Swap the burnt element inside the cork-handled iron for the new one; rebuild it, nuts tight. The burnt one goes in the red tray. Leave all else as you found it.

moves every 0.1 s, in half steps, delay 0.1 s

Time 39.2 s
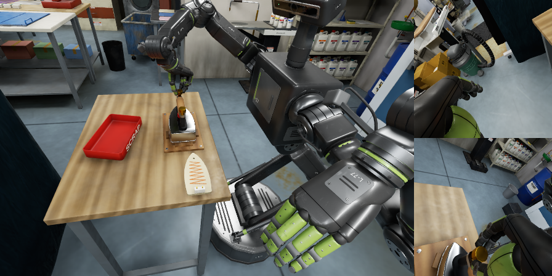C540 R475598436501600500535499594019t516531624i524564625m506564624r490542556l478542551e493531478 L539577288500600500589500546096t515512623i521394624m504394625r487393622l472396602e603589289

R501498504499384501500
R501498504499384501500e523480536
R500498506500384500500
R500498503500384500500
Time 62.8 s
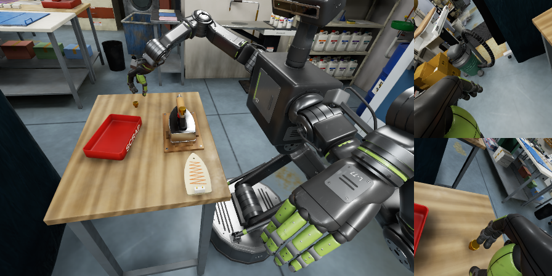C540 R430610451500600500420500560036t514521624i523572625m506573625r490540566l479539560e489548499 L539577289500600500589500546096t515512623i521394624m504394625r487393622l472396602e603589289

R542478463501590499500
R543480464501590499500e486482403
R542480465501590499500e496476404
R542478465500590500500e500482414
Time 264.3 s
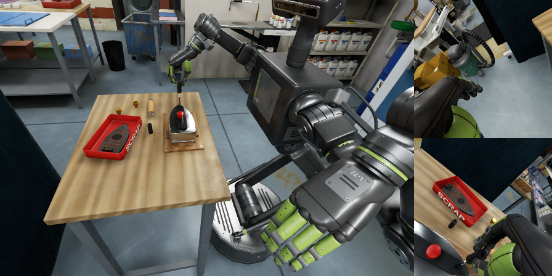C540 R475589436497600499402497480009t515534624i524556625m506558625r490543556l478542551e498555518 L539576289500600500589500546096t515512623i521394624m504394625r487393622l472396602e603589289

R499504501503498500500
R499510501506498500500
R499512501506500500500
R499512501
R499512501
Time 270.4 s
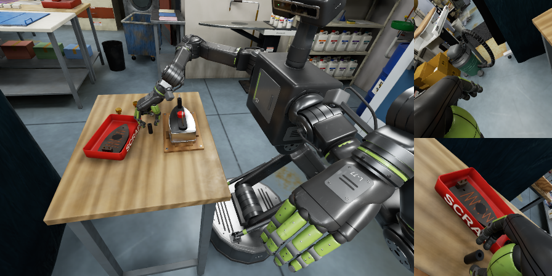C540 R446627415500600500402500479032t515523624i524571626m506570625r490540566l478539559e483573497 L539577289500600500589500546096t515512623i521394624m504394625r487393622l472396602e603589289

hold
hold
Rt500505500i500494500m500496500
hold
Ri499494500m500495500
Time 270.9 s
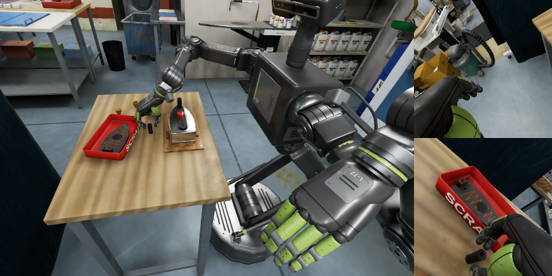C540 R446627415500600500402500479027t515526624i524568626m506568625r490540566l478539559e483573497 L539577289500600500589500546096t515512623i521394624m504394625r487393622l472396602e603589289

Rt500504500i499494500m500495500
Ri500494500m500495500
Rt500504500i500494500m500495500
Rt500504500i500494500m500495500
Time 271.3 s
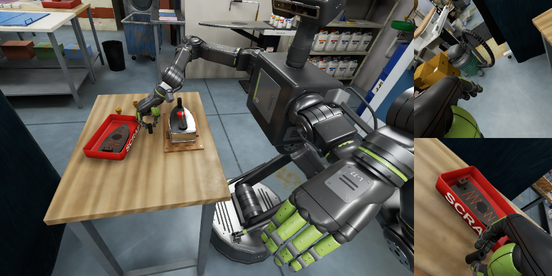C540 R446627415500600500402500479016t515530624i524560626m506562625r490540566l478539559e483573497 L539577289500600500589500546096t515512623i521394624m504394625r487393622l472396602e603589289

Rt500504500i500494500m500495500
Rt500501500i500498499m501500500
Rt500506498i499497498m500498498r500500499
R500500503t501512496i499496498m500496498r500500497l500500497
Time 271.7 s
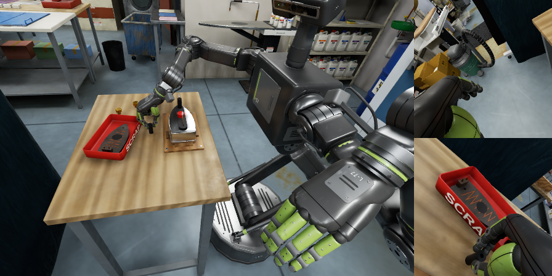C540 R446627415500600500402500479012t515531625i524556626m506559626r490540566l478539559e483573497 L539577289500600500589500546096t515512623i521394624m504394625r487393622l472396602e603589289

Rt502515495i499494498m499494497l501500497
Rr500500497
Ri498492497m500493497r500500497l501501498
Rl501500498
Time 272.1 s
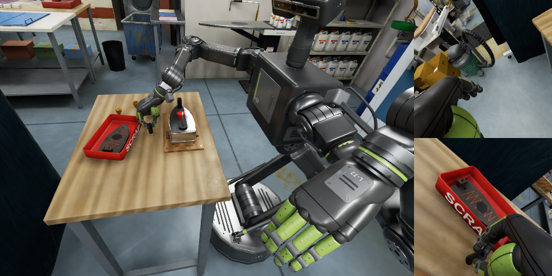C540 R446627415500600500402500479009t515534624i524556625m506559625r490540563l479540556e483574497 L539577289500600500589500546096t515512623i521394624m504394625r487393622l472396602e603589289

Rr500500497l500500498
hold
R501494501r500501497l500500498
R501488501
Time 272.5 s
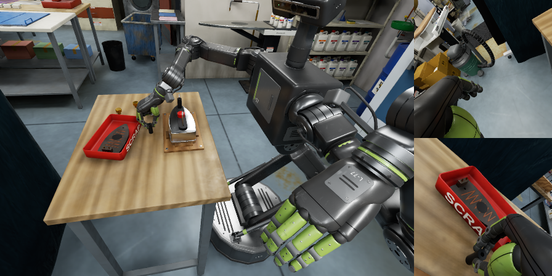C540 R446627415500600500402500479009t515534624i524556625m506559625r490540559l479540554e483573497 L539577289500600500589500546096t515512623i521394624m504394625r487393622l472396602e603589289

R501480501r500501498l500501498
R501472501e501478499
R500474503
Rr499501499l500501499
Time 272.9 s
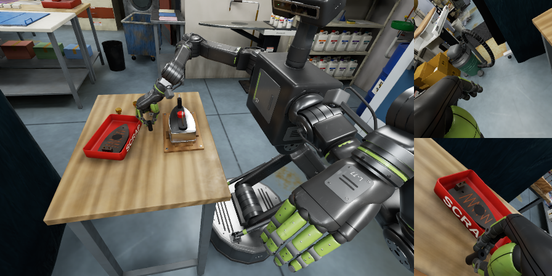C540 R446622415500600500402500479009t515534624i524556625m506559625r490541557l478541552e483570497 L539577289500600500589500546096t515512623i521394624m504394625r487393622l472396602e603589289

hold
hold
R504468501r500502499
R511436500
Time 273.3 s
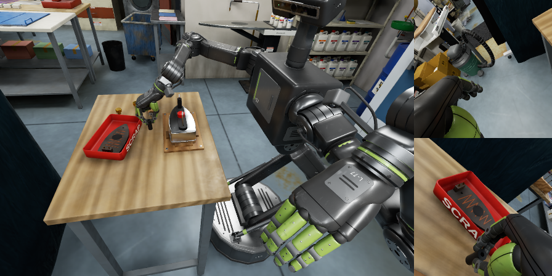C540 R446620415500600500402500479009t515534624i524556625m506559625r490542556l478542551e483569497 L539577289500600500589500546096t515512623i521394624m504394625r487393622l472396602e603589289

R530418492500500503500
R551414485
R566418480
R575426480500500503500
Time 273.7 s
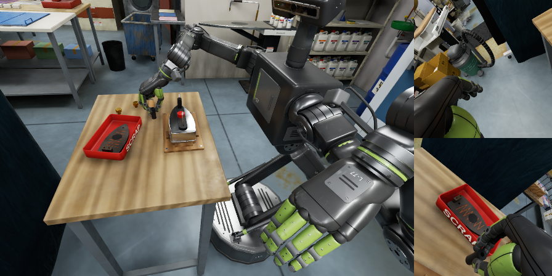C540 R456602412498600500402498479009t515534624i524556625m506559625r490543556l478542551e484559495 L539577288500600500589500546096t515512623i521394624m504394625r487393622l472396602e603589289

R579430479
R577430477500500503500
R580432477500500503500
R579446479500500503500
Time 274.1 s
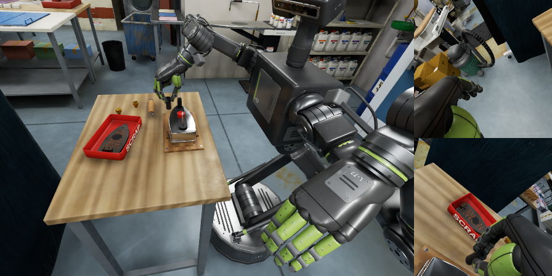C540 R473588407495600500402495479009t515534624i524556625m506559625r490543556l478542551e486549488 L539577289500600500589500546096t515512623i521394624m504394625r487393622l472396602e603589289

R558488483
R535528490
R516530498
hold
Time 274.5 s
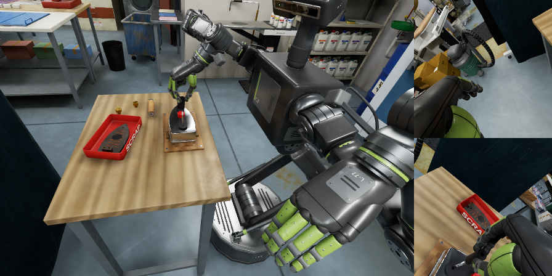C540 R482589404494600500402495479009t515534624i524556625m506559625r490543556l478542551e486547483 L539577289500600500589500546096t515512623i521394624m504394625r487393622l472396602e603589289

hold
hold
R501506501
R500510500499500501500t503512496m499493497
R499512501
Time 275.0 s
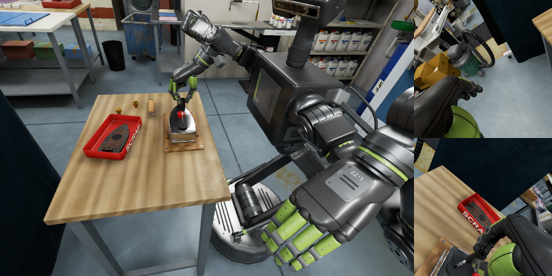C540 R482590404495600500402495479009t515534624i524556625m506559625r490543556l478542551e485547483 L539577289500600500589500546096t515512623i521394624m504394625r487393622l472396602e603589289

R500510503
R500510503
R500510503
R501508501
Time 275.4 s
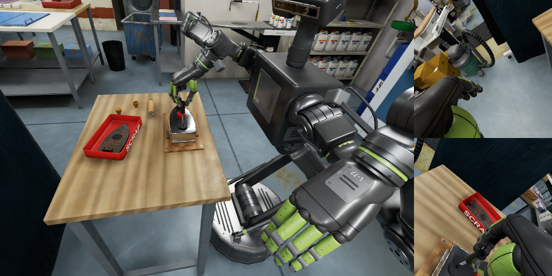C540 R482593404494600500402494479009t516534624i524556625m506558625r490543556l478542551e485549483 L539577289500600500589500546096t515512623i521394624m504394625r487393622l472396602e603589289

hold
hold
R500498503
R500500503
R500518503
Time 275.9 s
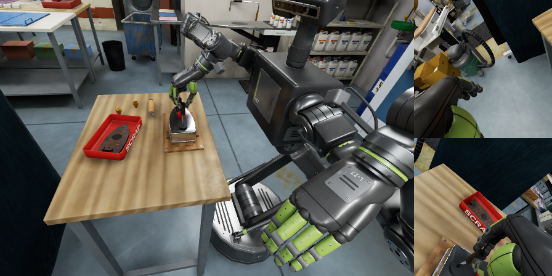C540 R482594404494600500402494479009t516534624i524556625m506558625r490543556l478542551e485549483 L539577289500600500589500546096t515512623i521394624m504394625r487393622l472396602e603589289

R500538503
R500546503
R500544503
R500534503
